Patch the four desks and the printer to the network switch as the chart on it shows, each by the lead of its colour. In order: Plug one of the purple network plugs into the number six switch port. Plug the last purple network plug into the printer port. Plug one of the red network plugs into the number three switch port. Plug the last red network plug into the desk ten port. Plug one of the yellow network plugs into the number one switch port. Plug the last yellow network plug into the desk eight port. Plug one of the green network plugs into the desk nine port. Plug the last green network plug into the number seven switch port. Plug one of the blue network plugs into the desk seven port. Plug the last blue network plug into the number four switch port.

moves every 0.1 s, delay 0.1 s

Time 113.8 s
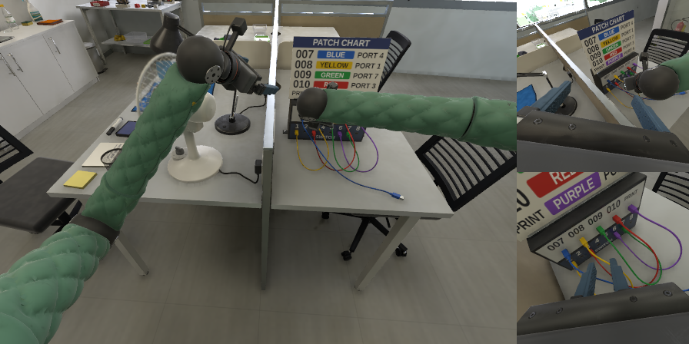C544 R561615436539567563585501447026e649562339 L505562412554541573565536433110e398629334

R521501476500521499500e496504503
R522501476500521500500e497494503
R521501476499520500500e497481504
R522502476499521500500e497476504
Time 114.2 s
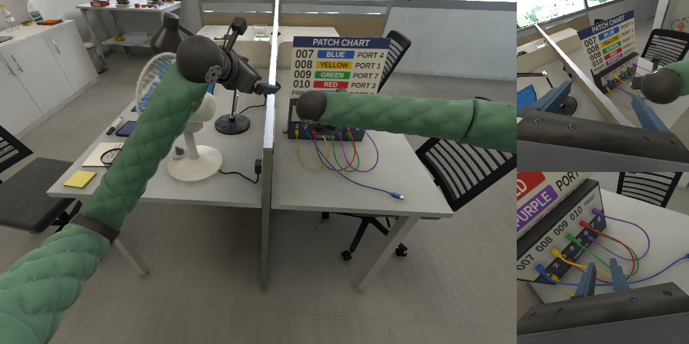C544 R570615427555567549566501425026e649561339 L505562411554541573565536433110e398629334

R522503476500521500500e495476505
R522504476500521500500e496477504 Le501503500
R523505476499520500500e497478502
R524505477499521500500e498477501
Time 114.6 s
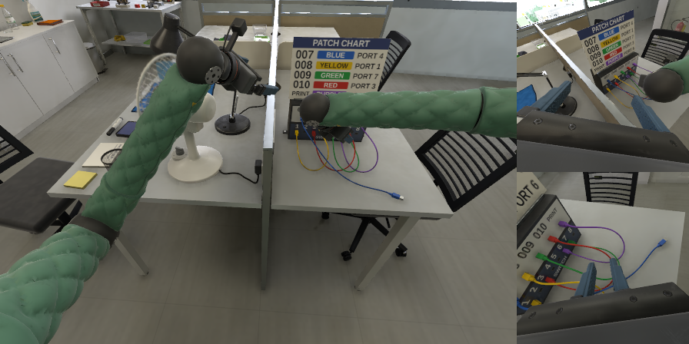C543 R580618417567567531542501409026e650551339 L505562411554541574565536433110e398629334

R524506477499521500500e496479502
R524507477500521500500e497482501
R526508477500521500500e501487498
R526511477500520500500e501491498
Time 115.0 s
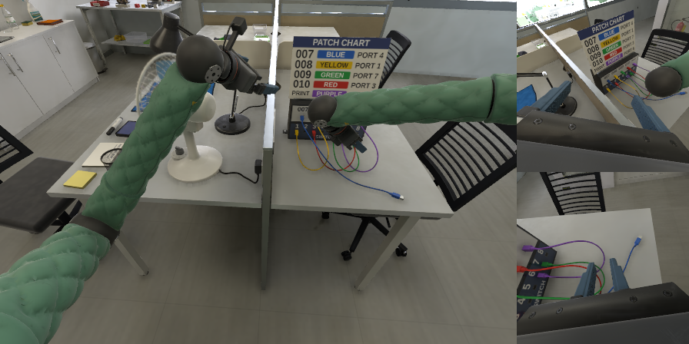C544 R590621408573568510514500401026e651541338 L505562411554541574565536433110e398629334

R526512477499520500500e503497497
R528514477500521500500e509506493
R529518476500521500500e512517491
R531523475500520500500e514520489
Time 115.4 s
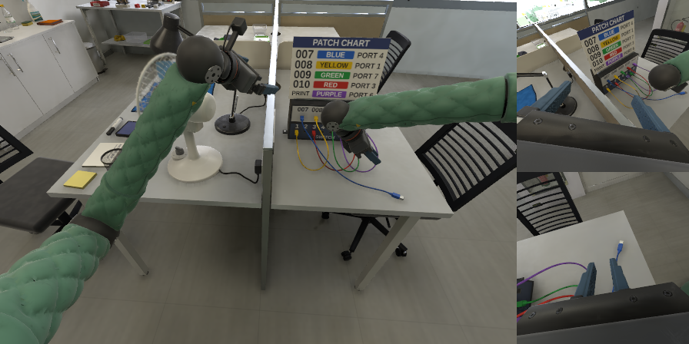C544 R601626398573568489485500401026e654539334 L505562412554541573565536433110e398629334

R532526476500519500500e515520487
R528527480500515500500e510518491
R520524485500509500500
R512518490500504500500
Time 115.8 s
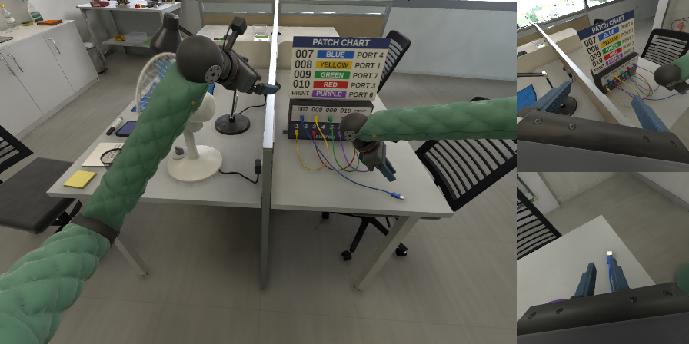C543 R614637389567568470459501409026e661545327 L505561412554542574565536433110e398629334

R508513494500502500500
R503505497
hold
hold
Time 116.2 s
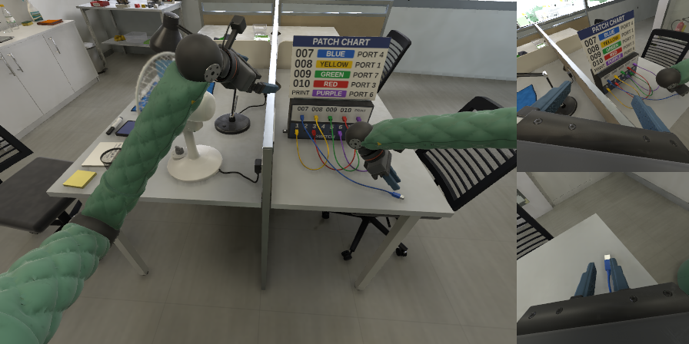C543 R618643387566568467455500411026e663548326 L505561412554541574565536433110e398629334

hold
R499499500
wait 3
R499498499
hold
hold
R501507495500506501500e495504506 Le500499496
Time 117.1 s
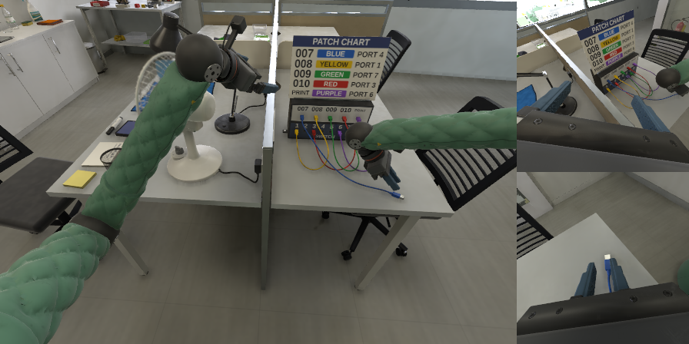C543 R618643387566568467455500410026e663548326 L505561412554541574565536433110e398629334

R503515491500511501500e496511506
R503517492500509500500e498522502 Le501500498
R501513495500505500500e501530498
R500507497e500522499
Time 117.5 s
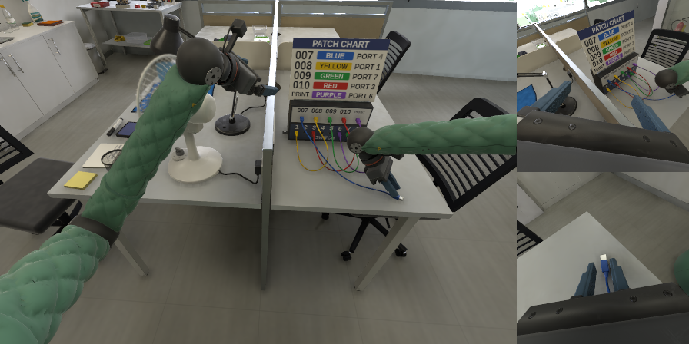C543 R619650385561568461446500416026e664553325 L505563412554541573565536433110e398630333

R500503498e497514502
Re496507504
hold
R499499499
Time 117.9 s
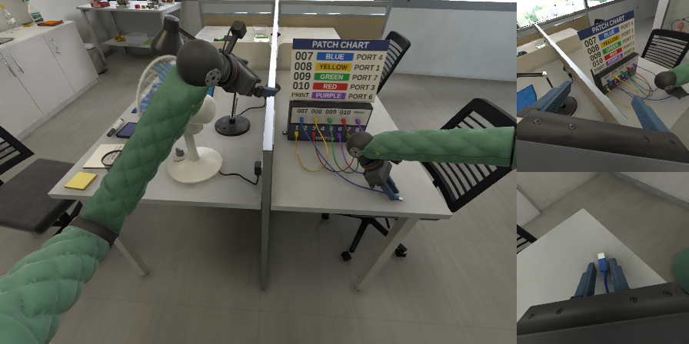C543 R619653384561568459445500417026e665560324 L505563412554541574565536433110e397630333

R500498499500500500474
hold
hold
hold
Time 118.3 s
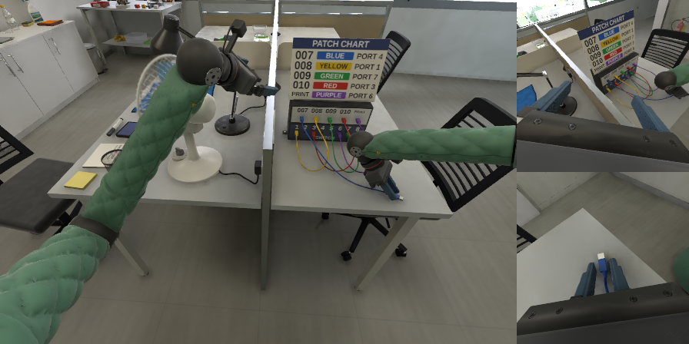C543 R619653384561568459445499417026e665559324 L505563412554541573565536433110e397630333

hold
hold
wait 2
R498486500e496493505
R496472502500497499500e494479508
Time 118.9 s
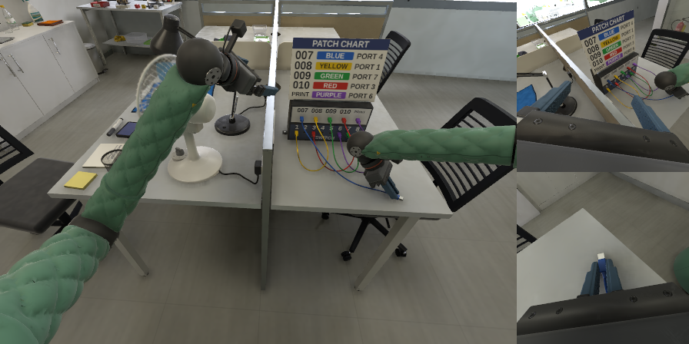C543 R619653384561568459445499417013e665559324 L505563412554541574565536433110e397630333

R492459506501492499500e494473509
R488456509500486500500e493476508 Le501500500
R485461512500483500500
R484470513500481500500
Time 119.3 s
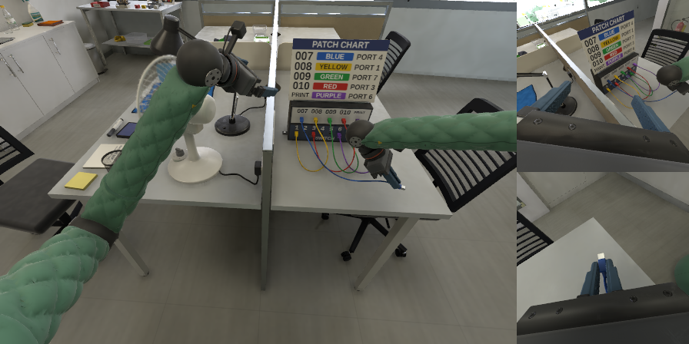C543 R617640387565568467454500411013e664550324 L505563412554541574565536433110e397630333

R484477514500481500500
R484480514500481500500
R484483514500481499500
R484484514500480499500
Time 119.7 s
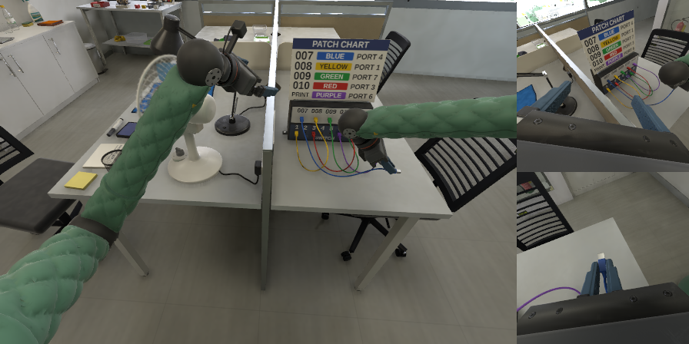C543 R611630393571569485480500402013e662543326 L505563412554541573565536433110e397630333

R484486513500481500500e491489508
R484488513501481500500e492489507
R484489514501481500500
R484490514500480500500
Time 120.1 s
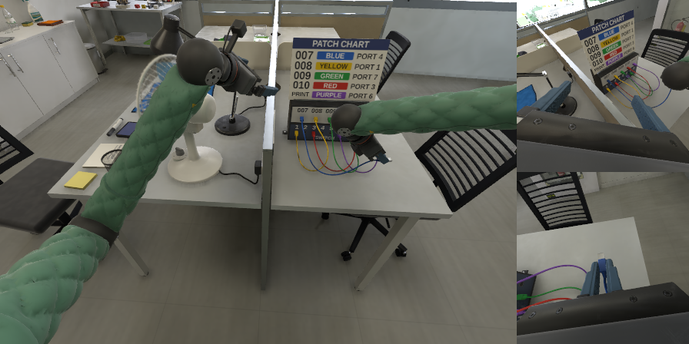C543 R604624399573568506508500400013e660538328 L505563412554541573565536433110e397630333

R484490514500481500500
R483490514500480500500
R483491514500480500500
R484491515500480500500e499501501
